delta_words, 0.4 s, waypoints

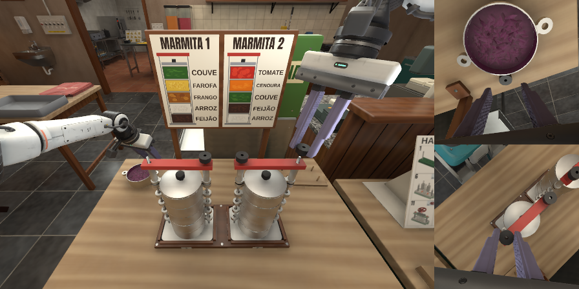R 180 211 270, -20 97 -15, -63 0 78, 27. L -290 491 555, 11 91 40, -97 0 26, 55. Base. Head 0 37. Camera 546, 0 61 80, 100 0 0

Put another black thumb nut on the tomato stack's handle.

R right 3 down 8 away 5 close 10 L right 0 B500500500
